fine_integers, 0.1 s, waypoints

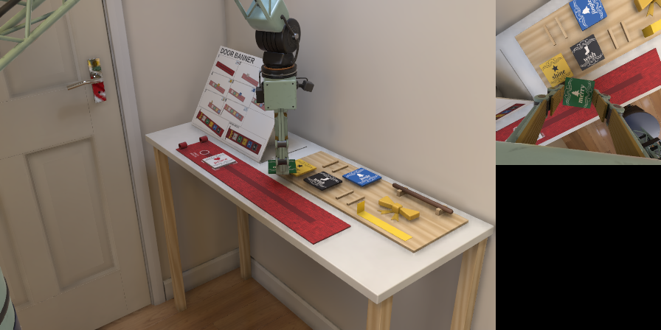R 892 278 81, 1 -1 -100, -60 -80 1, 75. Base. Camera 103 -730 699, 50 74 -44, 82 -57 -4
89239,27754,8082,29729,-9878,147,7488,0,0,0

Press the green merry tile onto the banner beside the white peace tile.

85752,35730,7735,31244,-2878,57,6613,-8,1,0
